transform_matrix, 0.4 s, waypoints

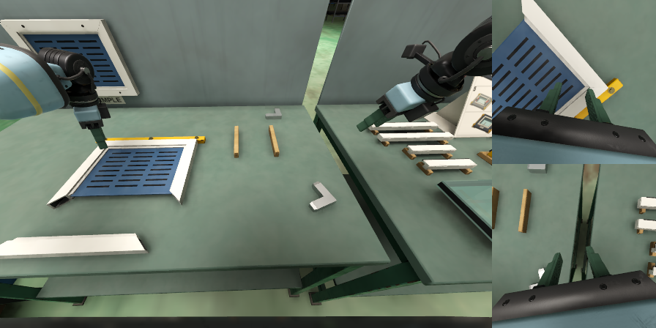R 581 -328 163, 40 15 -91, 35 -94 1, 46. L 627 462 71, -13 17 -98, 80 60 -1, 46. Base. Head 0 47. Camera 213 -1 404, 68 0 -73, 0 -100 0
right matrix: 0.846 0.355 0.398 0.581 0.324 -0.935 0.145 -0.328 0.424 0.006 -0.906 0.163; gripper: 0.046
left matrix: -0.581 0.804 -0.130 0.627 0.786 0.595 0.166 0.462 0.210 -0.006 -0.978 0.071; gripper: 0.046
base: 0.000 0.000 0.000
head: -0.001 0.820

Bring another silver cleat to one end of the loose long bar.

right matrix: 0.846 0.355 0.398 0.580 0.324 -0.935 0.145 -0.327 0.424 0.006 -0.906 0.163
left matrix: -0.582 0.803 -0.128 0.626 0.786 0.596 0.166 0.463 0.210 -0.004 -0.978 0.071
base: 0.029 -0.025 -0.134
